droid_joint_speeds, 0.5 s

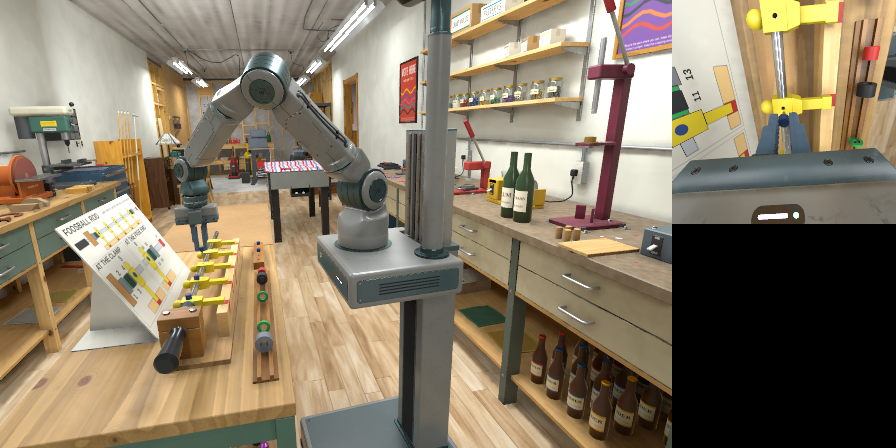R joints -26 42 -54 112 43 50 42, 511 -123 132, -1 -1 -100, -100 7 1, 12. Torso joints 590. Base. Camera 409 988 457, -25 -93 -25, -96 27 -3

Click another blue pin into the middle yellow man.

[0.01, 0.04, 0.03, 0.00, 0.04, -0.03, -0.02, 1.00, 0.000, 0.000, 0.000, 0.000]
